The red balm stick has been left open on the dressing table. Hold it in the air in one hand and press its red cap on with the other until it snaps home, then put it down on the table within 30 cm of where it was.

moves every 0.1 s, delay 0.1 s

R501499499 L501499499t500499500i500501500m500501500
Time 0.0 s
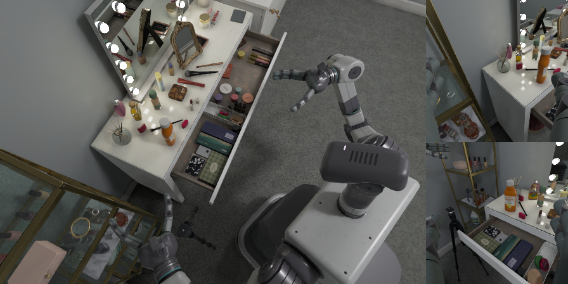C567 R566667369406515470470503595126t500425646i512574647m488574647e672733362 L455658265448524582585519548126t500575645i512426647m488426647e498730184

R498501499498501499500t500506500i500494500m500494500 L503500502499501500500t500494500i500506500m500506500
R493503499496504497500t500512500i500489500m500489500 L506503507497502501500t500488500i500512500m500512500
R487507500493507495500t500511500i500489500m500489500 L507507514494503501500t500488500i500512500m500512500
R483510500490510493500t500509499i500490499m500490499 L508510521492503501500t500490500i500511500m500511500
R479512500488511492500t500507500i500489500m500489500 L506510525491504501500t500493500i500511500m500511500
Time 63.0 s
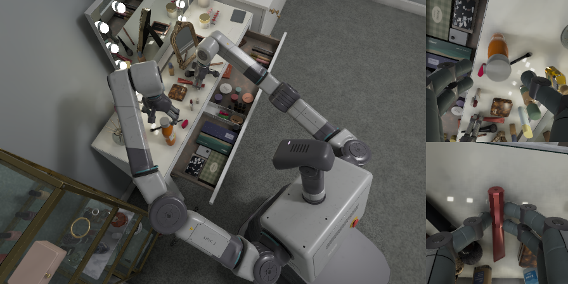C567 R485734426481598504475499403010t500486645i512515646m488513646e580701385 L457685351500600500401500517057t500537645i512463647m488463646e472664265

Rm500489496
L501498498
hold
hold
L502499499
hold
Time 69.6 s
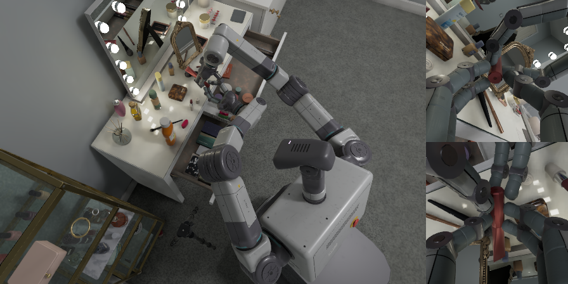C567 R493710412480596519433500426009t500487645i512514646m488513646e587697391 L499713407426496567539416538014t500516646i512485647m488485647e509659298

Lt500495500i500506499m500507499
Lt500496498i500504498m500504498
L499498499t500488494i500509495m500509495
Lt500481490i500515493m500515493
Lt500479489i500516493m500516492
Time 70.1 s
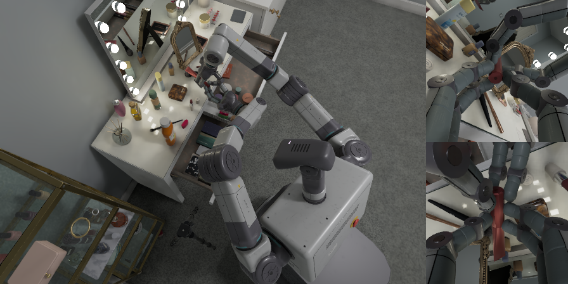C567 R493710412480596519433500426009t500487645i512514646m488513646e587697390 L499713407426496567539416537006t500513646i512489647m488490647e509659298

Li500516493
Lm500515493
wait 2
Rt500507498i500495499m500494498
Rt500499500i500499500m500499500
Ri500501500m500501500
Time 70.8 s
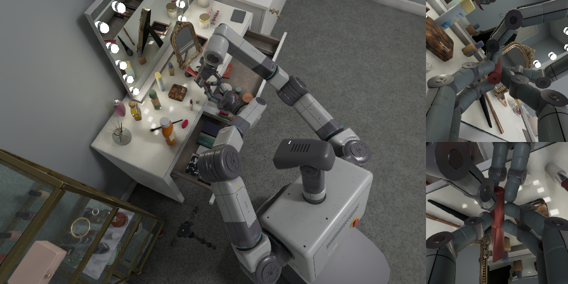C567 R493710412480596519433500426010t500487645i512515646m488513646e587697390 L499713407426496567539416538004t500511645i512489646m488491646e509659298

Rt500499500i500502500m500502500
Rt500499500m500502500
Rt500498500i500503500m500503500
Rt500493500i500507500m500506500
Ri500506500
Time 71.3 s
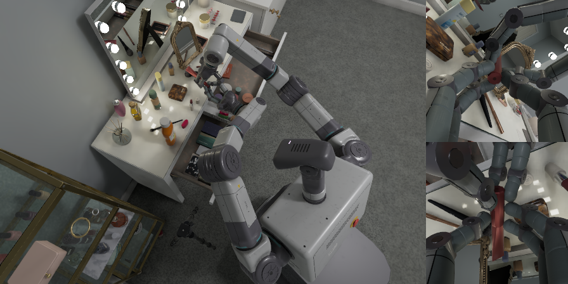C567 R493710412480596519433500426015t500484646i512517646m488515647e587697391 L499713407426496567539416538004t500511645i512489646m488491646e509659298

Ri500504500
Ri500499500
hold
hold
R501488499t500498500i500501500m500502500
R501479499i500502500 L501498498
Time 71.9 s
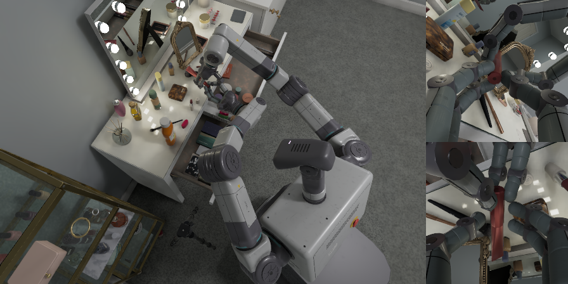C567 R493710412480596519433500426026t500478646i512521646m488521647e587697391 L499713407426496567539416538004t500511645i512489646m488491646e509659298

R502475499m500502500 L503498496
R502476499 L505500493
R502481500 L507500490
R501486499 L509500485
R501492499 L510496477501498499500
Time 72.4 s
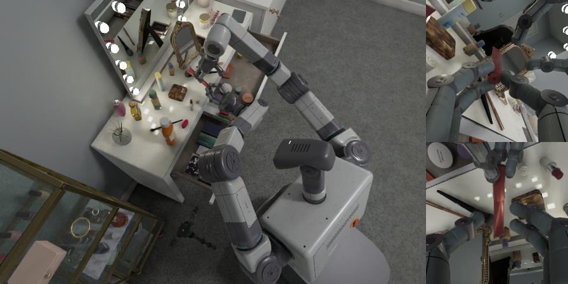C567 R493699413480596519433500426029t500476646i512523646m488523647e586690389 L501713404426496567539416538004t500511645i512489646m488491646e509659297

L509492469501495498500e501490494
L504486461501492496500
L500481455502490494500
R500498498 L496478454501490492500
L494479454500492491500
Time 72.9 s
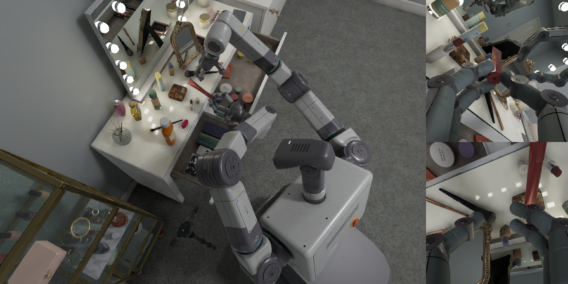C567 R494697413480596519433500426029t500476646i512523646m488523647e586689389 L504708386419499559530413540004t500511645i512489646m488491646e507651291

L493479453499494490500
L494479451498497488500e466490460
L495480451496501486500e454501453
L494482450495503484500e446513448
L493486454495505484500e448524448
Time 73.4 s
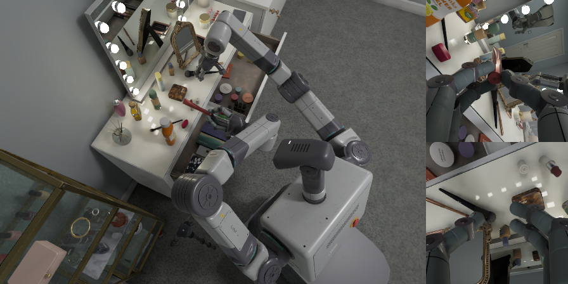C567 R494697413480596519433500426029t500476646i512523646m488523647e586689389 L501698360417519553508411545004t500511645i512489646m488491646e490644270

L493488456495507484500e454528444
L493490457494507484500e461530443
L493491460494507485500e467534445
L491493459494507484500
L489495459494506484500
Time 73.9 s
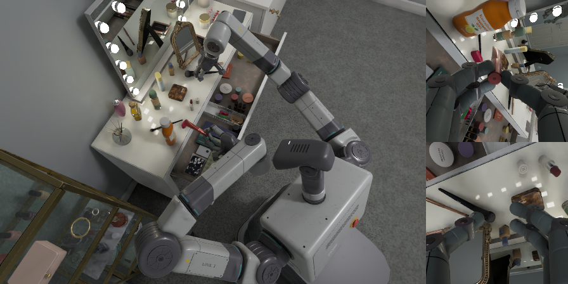C567 R493697413480596519433500426029t500476646i512523646m488523647e586689389 L497693336435548559488417555004t500511645i512489646m488491646e467658239

L487496457494505483500
L484498456494504483500
L481501455494502484500
L479503455493499485500
L477505456493496487500
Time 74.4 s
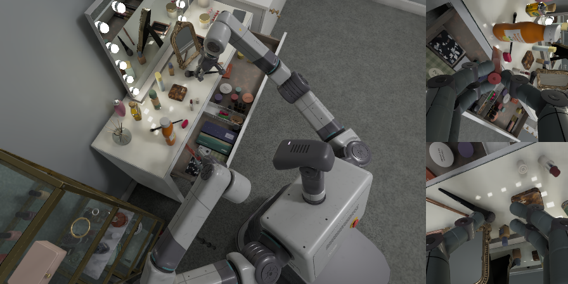C567 R493697412480596519433501426029t500476646i512523646m488523647e586689389 L489693313458571557469430565004t500511645i512489646m488491646e463675205

L476506459494494489500
L475507459494492489500i500517492m500514494
L475508459494491490500
L474509459494490492500
L474510459494489493500
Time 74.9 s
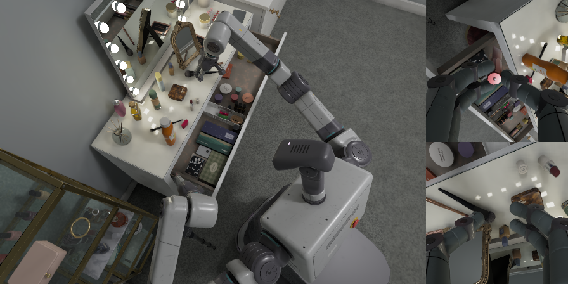C567 R493697413480596519433501426029t500476646i512523646m488523647e586689389 L475698289471585544447447567004t500511645i512489646m488491646e471689182

L475511460495488494500
L476512461495487496500
L477513459496486497500e518515480
L478513459497486498500e519517482
L479514459497485499500e521516482
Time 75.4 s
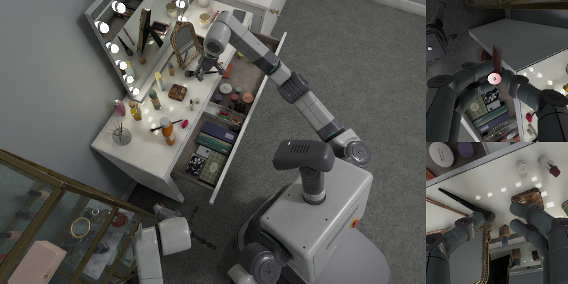C567 R493697413480596519433501426029t500476646i512523646m488523647e586689389 L461706266472591529428460556004t500511645i512489646m488491646e482699167

L482514458498485500500e525515481
L485516457500484502500e534514478
L487517457501484504500e539511478
L490519456501484505500e543514479
L492521457501485505500
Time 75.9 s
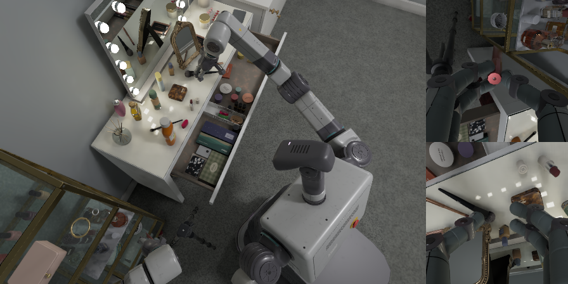C567 R493697412480596519433501426029t500476646i512523646m488523647e586689389 L450715243464591519415459534004t500511645i512489646m488491646e501708155

L494525460502486504500
L494528463502486504500
L496525472501489503500e532512495
L498519482500493501500e519507497
L499509492500497501500e506503500
